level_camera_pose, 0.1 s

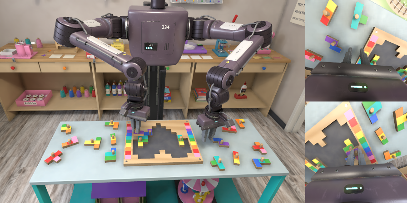R -56 573 681, 0 100 0, -93 0 36, 10. L 252 586 650, -1 100 1, -94 0 -35, 24. Base. Camera 651, 2 53 85, 100 -3 0
R486643420500600500407500536010 L563646413499600501406500465024 B500500500

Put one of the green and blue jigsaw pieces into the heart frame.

R496643426500600500406500533000 L579646407500600500404500470024
